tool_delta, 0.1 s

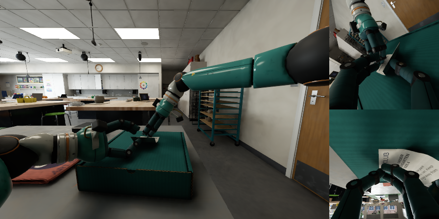R -67 149 411, -57 82 -1, 0 -1 -100, 0, tips 0 -6 145, 12 2 145, -12 3 146. L -92 129 329, 69 12 71, 42 73 -54, 21, tips 0 20 146, 12 -18 147, -12 -18 146. Base. Head -3 8. Camera 241, 0 14 99, 100 0 0

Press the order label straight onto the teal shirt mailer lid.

R499501496500500500500t500502499i500500500m500500499 L500500500500500500499t500500499i500500500m500500500 B500500500
